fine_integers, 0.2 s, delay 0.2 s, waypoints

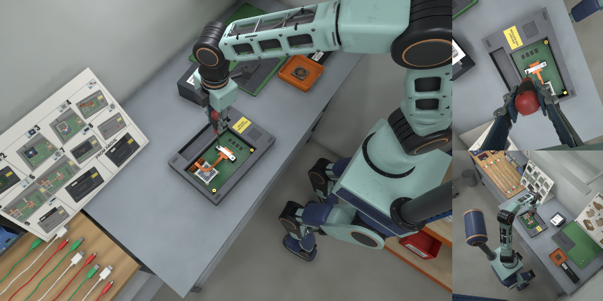R 465 240 185, 0 0 -100, -98 21 0, 31. Base. Camera 177 574 884, 27 -36 -89, -79 -61 0
46456,24037,18509,19684,-24470,2,3124,0,0,0

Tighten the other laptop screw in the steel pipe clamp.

46473,24045,18415,17227,-26245,47,0,5,11,3
